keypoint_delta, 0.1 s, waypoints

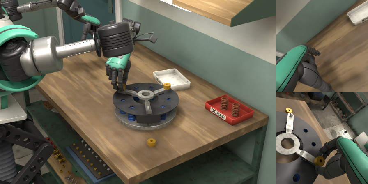R -61 701 1315, -1 100 -2, -43 -2 -90, 21, tips 14 28 125, 24 64 126, 6 64 125, -10 40 65, -21 39 59. L -194 650 1625, 1 100 0, -83 0 -55, 72, tips 16 13 123, 15 -106 124, 6 -43 74, -10 -40 66, -22 -39 59. Base. Camera 796, 0 48 87, 100 0 0

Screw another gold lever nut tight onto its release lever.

R499501500505499479499500521t502516495i498491497m500493497r500500496l501501496 L500500501504499501496500496t500500500i500500500m500500500r500500499l500500499 B500500500
